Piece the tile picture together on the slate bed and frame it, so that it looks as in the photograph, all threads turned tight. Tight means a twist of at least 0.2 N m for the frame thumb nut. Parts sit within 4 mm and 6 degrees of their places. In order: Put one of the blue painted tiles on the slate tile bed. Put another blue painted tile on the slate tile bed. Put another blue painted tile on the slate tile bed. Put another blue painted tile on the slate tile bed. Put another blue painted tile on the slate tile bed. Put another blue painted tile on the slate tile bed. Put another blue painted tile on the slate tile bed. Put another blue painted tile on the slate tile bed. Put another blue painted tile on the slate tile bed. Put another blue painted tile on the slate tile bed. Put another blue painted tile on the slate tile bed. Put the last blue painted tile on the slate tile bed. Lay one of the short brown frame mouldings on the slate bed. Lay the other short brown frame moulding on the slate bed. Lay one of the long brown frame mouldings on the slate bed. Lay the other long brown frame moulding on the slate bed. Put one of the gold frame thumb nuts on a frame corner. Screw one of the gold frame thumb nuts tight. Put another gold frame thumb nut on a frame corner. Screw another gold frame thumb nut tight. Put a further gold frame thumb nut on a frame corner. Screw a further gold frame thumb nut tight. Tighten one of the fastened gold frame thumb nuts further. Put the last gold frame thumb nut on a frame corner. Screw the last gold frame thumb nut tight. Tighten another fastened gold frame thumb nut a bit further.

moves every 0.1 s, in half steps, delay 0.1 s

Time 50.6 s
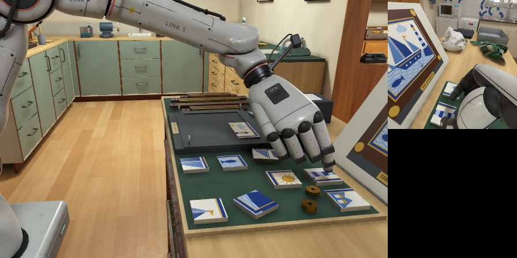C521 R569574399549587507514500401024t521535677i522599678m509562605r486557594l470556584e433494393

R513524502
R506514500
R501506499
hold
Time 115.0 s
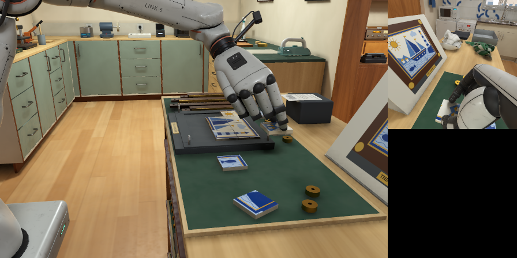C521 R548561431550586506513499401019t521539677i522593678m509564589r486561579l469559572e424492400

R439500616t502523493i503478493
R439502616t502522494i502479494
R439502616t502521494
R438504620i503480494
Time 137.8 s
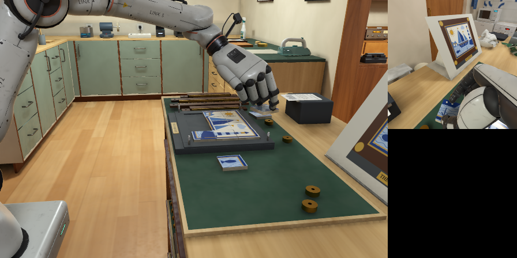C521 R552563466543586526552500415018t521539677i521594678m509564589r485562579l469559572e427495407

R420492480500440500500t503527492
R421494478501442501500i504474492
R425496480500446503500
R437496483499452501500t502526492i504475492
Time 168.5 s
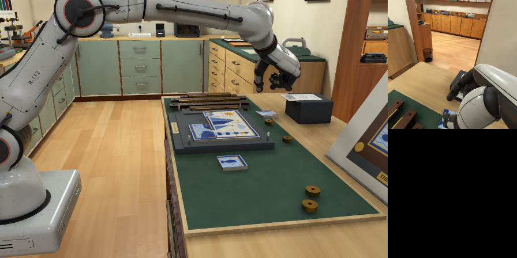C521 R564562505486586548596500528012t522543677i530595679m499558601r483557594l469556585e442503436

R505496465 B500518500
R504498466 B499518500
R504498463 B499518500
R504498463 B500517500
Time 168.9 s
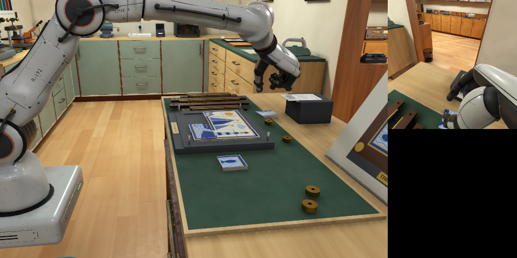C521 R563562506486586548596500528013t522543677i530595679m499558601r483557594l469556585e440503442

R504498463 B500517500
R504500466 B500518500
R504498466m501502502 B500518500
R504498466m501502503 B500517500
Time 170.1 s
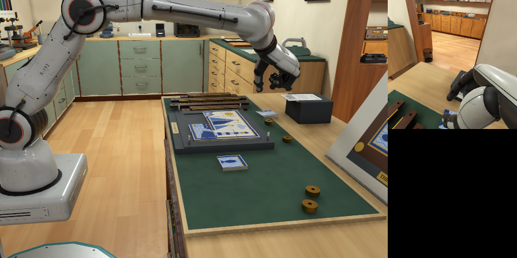C521 R563561506486586548596500528013t522543677i530595679m500559602r482557594l468556585e439503457

R504498466m500502502l501500500 B499516500
R502498470m500502503 B500516500
R504500469m500502502 B500516500
R503500472m500502503 B500515500
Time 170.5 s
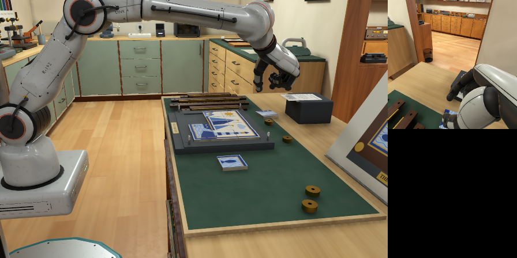C521 R563561506486586548596500528013t522543677i530595679m500559601r482557594l468556585e438504460

R502496470 B500515500
R502496470 B500514500
R503498472i500496500 B500514500
R502498473 B500513500
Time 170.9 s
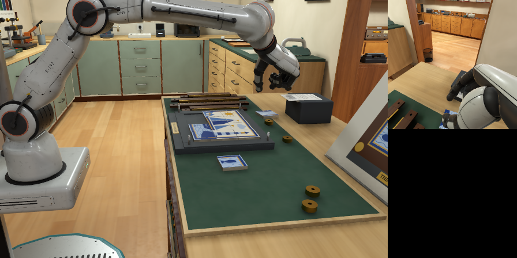C521 R563561506486586548596500528013t522543677i530595679m500559602r482557594l468556585e439505466

R501498475 B499513500
R502498473499500499500m500501502 B499513500
R502498476r501500500 B500513500
R502498479m500502503 B500512500
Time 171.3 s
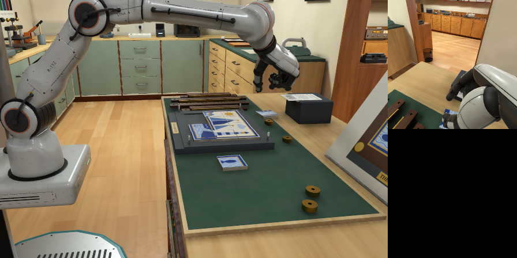C521 R563561506486587548596500528013t522543677i531595679m500559602r482557594l468556585e438505469

R502500479m500501502 B500511500
R500498477 B500511500
R502498479m500502502r499500500 B500510500
R500498480m500501502 B500510500
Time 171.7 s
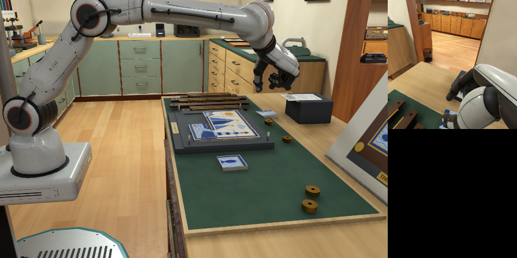C521 R563562507486587548596500528013t522543677i531595679m500559602r483557594l468556585e438506472

R500498480 B500509500
R500498483m500502502 B500509500
R502498484m500501502 B500508500
R500498486m500502502 B500508500
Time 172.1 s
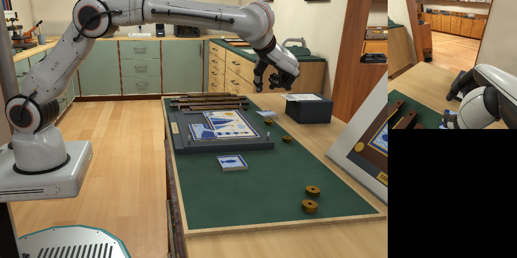C521 R563562507486587548596500528013t522543677i531595679m500559602r482557594l468556585e439507475

R500498486 B500507500
R499498487 B499507500
R499498487 B499506500
R500498489 B500506500
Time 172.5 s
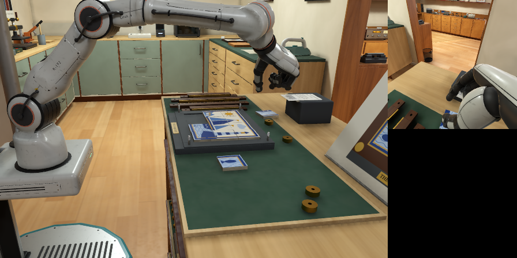C521 R563562507486587548596500528013t522543677i531595679m500559602r482557594l468556585e439508477

R502498490m500501502 B500505500
R500500492 B500504500
R497498491m500502502 B500503500
R499498493m500501502 B500503500
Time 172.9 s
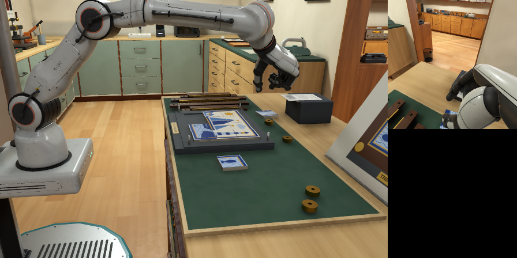C521 R563562507486587548596500528013t522543677i531595679m500559602r482557594l468556585e439508478

R499498496m500502502 B500503500
hold
Rm500501502
Rm500501502
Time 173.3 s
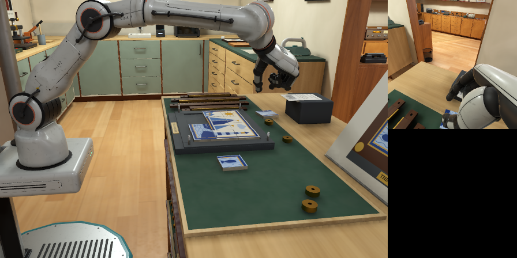C521 R563562507486587548596500528013t522543677i531595679m500559602r482557594l468556585e439508478

R499498499m500502502
Rm500501502
Rm500502502
hold
Rm500501502
Rm500501502
Rm500502502
Rm500501502
Rm500502502
hold
Rm500501502
R496496498500508500500t500492500i499504499m500501502
R494490497500524500500i499505499m500502502
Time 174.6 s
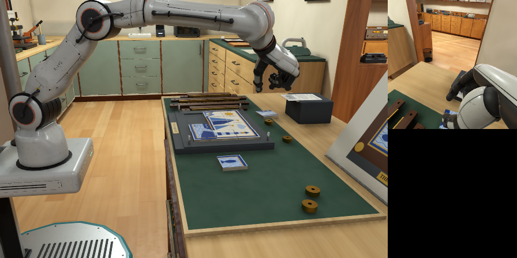C521 R563562507486587548596500527013t522543677i531595679m500559602r482557594l468556585e438508478

R492484497500538500500m500501501
R489484497500546500500m500501501
R489488497499548499500i498500500
R489490497499544499500
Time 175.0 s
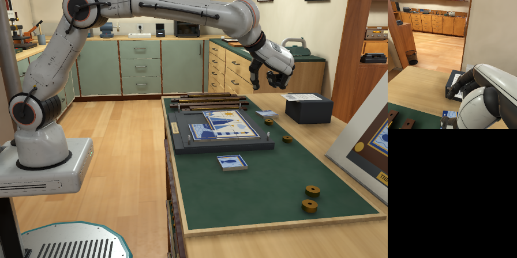C521 R563559506500586551600500499024t521535677i531600679m500560603r482557594l468556585e425498482

R490492498499540499500
R493496498497536500500
R493496501499532501500
R492496500499530501500
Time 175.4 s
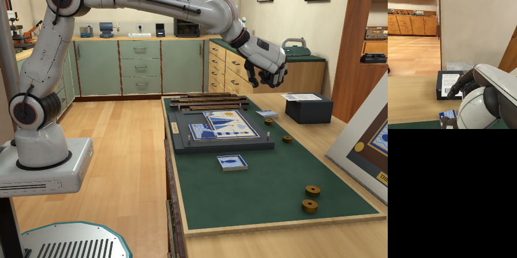C521 R562558506514586549596500473024t521535677i530601679m500560603r482557594l468556585e417493485

R493498498497528500500
R494498500499526499500
R494498500500524500500
R494498500499524501500
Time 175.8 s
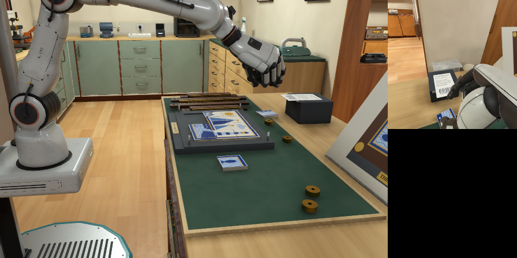C521 R561558505524586545588500453024t521535677i530601679m500560603r482557594l468556585e412491488

R494500500499526501500
R493500501499526501500
R493502501499526501500
R496506501499528501500
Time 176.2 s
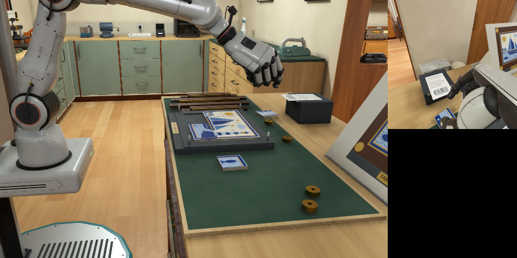C521 R561558505532586539576501435024t521535677i530601679m500560603r482557594l468556585e410490490

R494510500500532500500
R493516501500536500500
R493524501499540501500
R493534501499544501500m500501501
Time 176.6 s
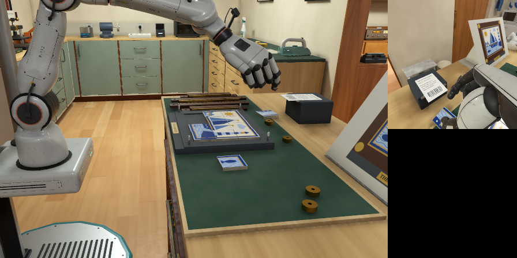C521 R560560505540586531561501421024t521535677i530601679m500560603r482557594l468556585e410490492

R493538501499544501500
R496536501499538501500i498499500
R497526500499528501500
hold
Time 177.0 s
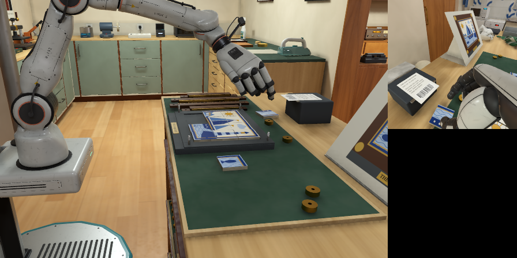C521 R560568504548586516532500405024t521535677i529601679m500560603r482557594l468556585e417494498

hold
R499498499500500500500
hold
hold
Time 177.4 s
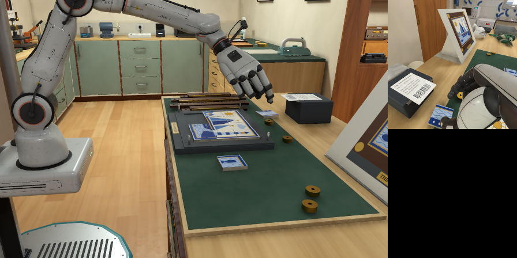C521 R560569504548587514528500404024t521535677i529601679m500560603r482557594l468556585e418494498

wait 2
R499500499
hold
R497500500r500500499
hold
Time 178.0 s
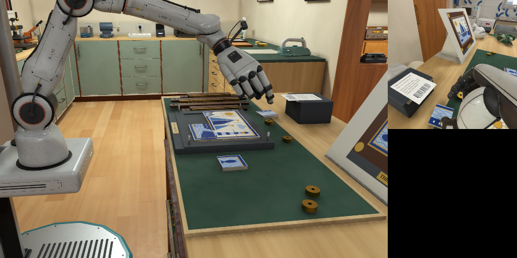C521 R559570504548587514528500404024t521535677i529601679m500560603r483557594l468556585e418494498

hold
R508514503
R518530507
R521540508
R520534506
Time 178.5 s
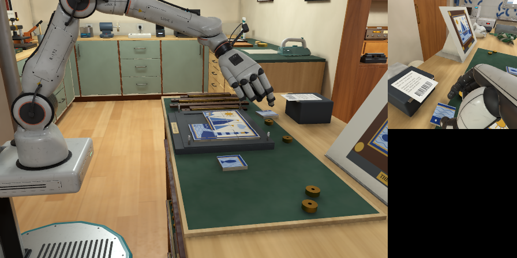C521 R562573505548587514528500404024t521535677i529601679m500560603r483557594l468556585e421496499

R514524503
R507514502
R503506500
hold
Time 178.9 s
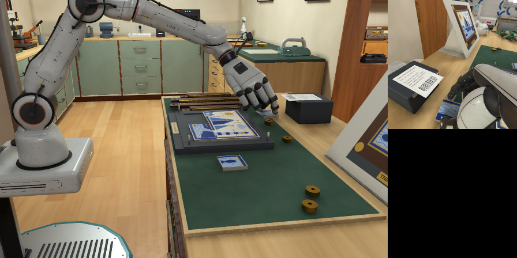C521 R565579506548587514528500404024t521535677i529601679m500560603r483557594l468556585e425498500

hold
Rt500502500i498501499m501502502r501500500
Rt500505500i498495499
Ri498492500
Rt500504500i499493500
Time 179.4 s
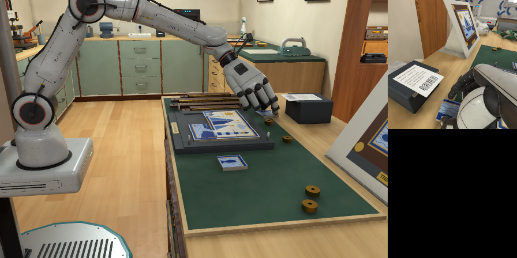C521 R565579506548587514528500404023t522537677i529602678m501561603r483557594l468556585e425498500

Rt500503500i499492500
Rt500503500i499490499
Rt500505499i500495498m500502501r500500498l502500499
Rt501514496i501487496m500502498r500500496l502501496
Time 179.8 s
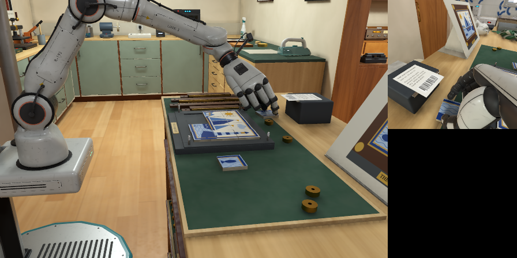C521 R565579506548587514528500404017t522541677i529599679m501560603r484557594l468556585e425498500

Rt502524492i502477492m501500496r500500496
Rt502522492i502478493m501499495r500500496l502501496
Rt501512496i500489497m500499495r500501496l501501497
Rt500505498i499496499m500500495r500501496l501501497
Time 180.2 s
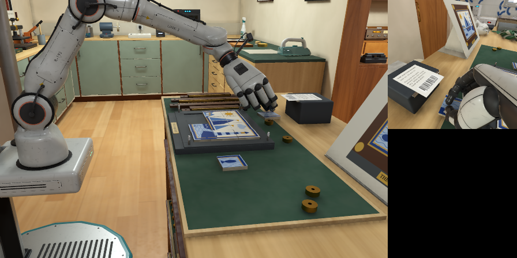C521 R565579506548587514528500404000t523562670i532578672m502560599r484557590l469557581e425498500

Rt498480507i495521506m499502509r500500505l501498505
Ri496517506
Ri497513504
Ri498500500
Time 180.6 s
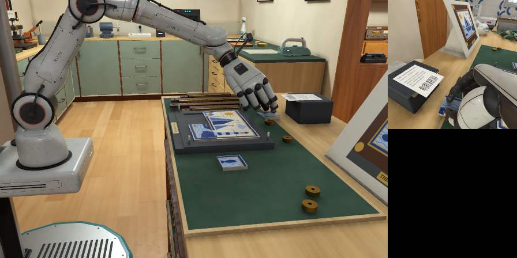C521 R565579506548587514528500404008t522549675i530594678m501561603r484557593l469555583e425498500

Ri498499500
Ri498495500
Rt500506499i499500499m499501501
Rt501517495i501489496m499501497r500501496l501501497
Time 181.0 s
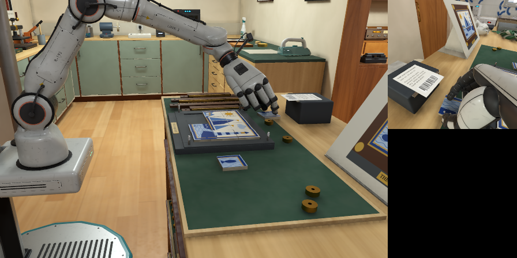C521 R565580506548587514528500404013t521544677i530596679m501561604r484557594l469555584e425498500

Rt500499500i499500500m499501502r500501500l501500500
Ri498498501r500500501
Rt500497501i499505501m500501502r500500501l501500501
Rt500505499i499500499m500501498r500500497l501501498
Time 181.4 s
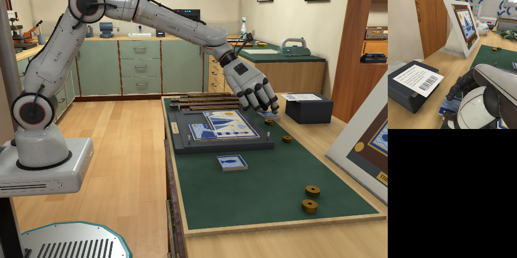C521 R565579506548587514528500404011t521545676i531596679m501561604r484557594l469555584e425498500

Rt501507498i500498498m500501497r500500496l501501497
Rt500505499i499497499m500500496r500500496l501501496
Ri500496499m500500497r500501496
Rt500503499m500501497l501500498
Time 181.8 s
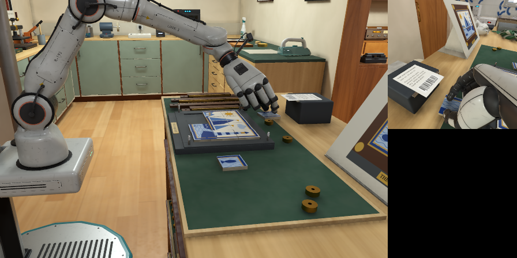C521 R565579506548587514528500404003t522553675i530594677m501562600r484557589l469557580e425498500

Rt501503499i500496499r500501497l501500498
Rt500505498m500501498
Rt500500501i499502500
Rt499496501i498506501m499500500r499500500l501500500
Rt499494501i498505501m499499501r500500501l501500501
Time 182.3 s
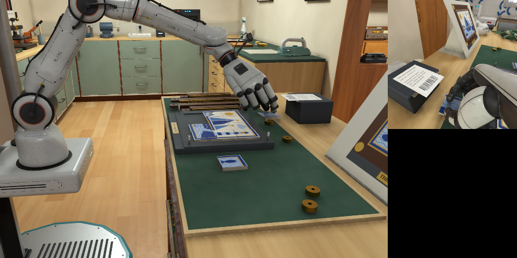C521 R565579506548587514528500404000t522557673i530590676m502563597r485558586l469557578e425498500

Rt500496501i499501501r500500501
Rt501500500i499498500m500500501
Rt500502499i499496499
Rt500503499i499495499m500501500r500501499l501500500
Rt500503499m500500499l501500499
Rt501503499i500495499
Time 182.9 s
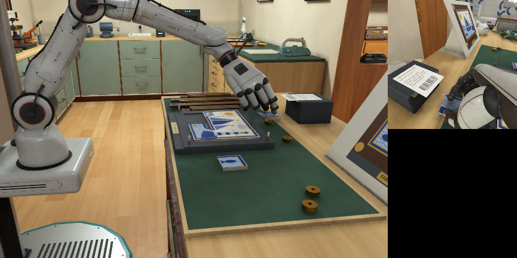C521 R565580506548587514528500404003t522554674i529594677m501562597r485558587l469557579e425498500

Rt500503499i500495499m500500499r500501499l501500499
Rt500503499i500495498r500501498l501500499
Rt500503499i499495499m500501499
Rt500503499l501500499
Rt500503499i499496499m500500499
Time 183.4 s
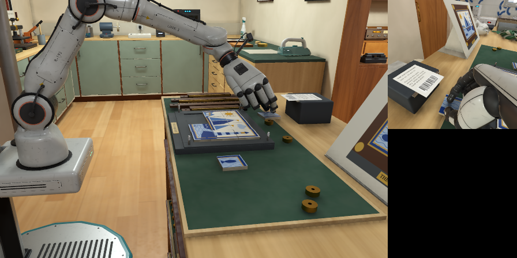C521 R565579506548587514528500404000t523558672i528589676m502562595r485559585l469557577e425498500

Rt500503499i500495498r500501499l501500499
Rt500503499i500494498m499501499r500501498
Rt500503499i500495499m499501499l501501499
Rt501503499i500496499m500501499
Rt499481505i497515504m499499512r500497510l501498509
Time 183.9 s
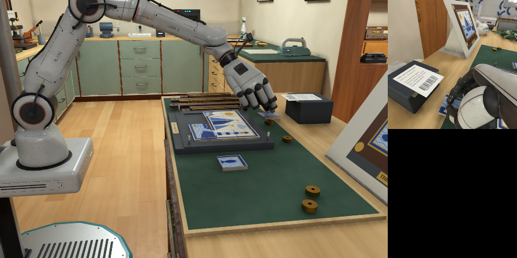C521 R565579506548587514528500404000t523562671i529584674m501562593r485560583l469558576e425498500

Ri496512504r500497511
Ri497508503
Rt499496501i497497500
R497496500t501511498i499493498m500502500r500501498l501500498
